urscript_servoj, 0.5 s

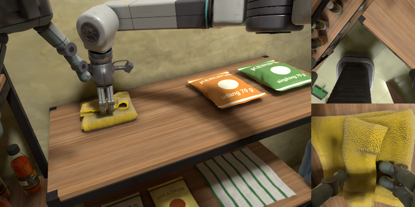R joints 79 37 -71 51 -113 77 55, 740 -342 898, 22 -7 -97, -72 66 -21, 45, tips 0 -32 145, 12 31 146, -12 31 147. L joints 86 1 -62 84 76 -116 167, 558 -73 1103, 0 0 -100, 0 -100 0, 126, tips 0 75 145, 12 -74 147, -12 -74 147. Torso joints 264. Camera 270 80 1244, 48 -71 -51, -85 -52 -9
servoj([1.3866, 0.6402, -1.2318, 0.8945, -1.9777, 1.3433, 0.9681]) # right
rq_move(164) # right
set_thumb([0.000, -0.032, 0.145]) # right
set_index([0.012, 0.031, 0.146]) # right
set_middle([-0.012, 0.031, 0.147]) # right
servoj([1.5089, 0.0224, -1.0908, 1.4658, 1.3282, -2.0174, 2.9172]) # left
rq_move(0) # left
set_thumb([0.000, 0.075, 0.145]) # left
set_index([0.012, -0.074, 0.147]) # left
set_middle([-0.012, -0.074, 0.147]) # left
set_torso([0.264])

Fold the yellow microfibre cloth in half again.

servoj([1.4533, 0.6739, -1.2206, 0.9661, -1.9640, 1.4375, 0.9915]) # right
set_middle([-0.012, 0.030, 0.147]) # right
servoj([1.5087, 0.0227, -1.0907, 1.4667, 1.3284, -2.0176, 2.9178]) # left
